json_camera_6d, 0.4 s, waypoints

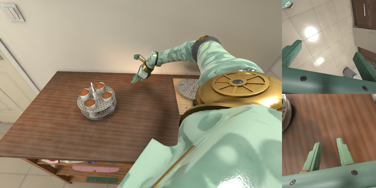R -43 -88 830, -59 47 65, 20 -70 68, 33. L -373 242 157, -13 95 27, -56 15 -82, 110. Base. Head -53 46. Camera 609, 0 -70 -72
{"right": {"position": [-0.043, -0.088, 0.830], "rotation": [-0.780, -0.536, -0.323, 0.199, -0.702, 0.684], "gripper": 0.033}, "left": {"position": [-0.373, 0.242, 0.157], "rotation": [0.821, 0.255, -0.511, -0.555, 0.152, -0.818], "gripper": 0.110}, "base": [0.000, 0.000, 0.000], "head": [-0.933, 0.798]}

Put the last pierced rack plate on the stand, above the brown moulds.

{"right": {"position": [-0.041, -0.088, 0.830], "rotation": [-0.779, -0.537, -0.325, 0.201, -0.704, 0.681], "gripper": 0.033}, "left": {"position": [-0.370, 0.241, 0.156], "rotation": [0.823, 0.265, -0.503, -0.552, 0.162, -0.818], "gripper": 0.110}, "base": [-0.056, -0.037, -0.054], "head": [-0.933, 0.798]}
